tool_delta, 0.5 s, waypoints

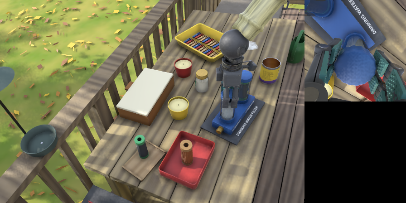R 181 724 687, 0 100 -1, -10 -1 -100, 55. Base. Camera 889, -10 71 69, 99 14 0

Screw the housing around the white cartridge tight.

R500500501502500631490 B500500500
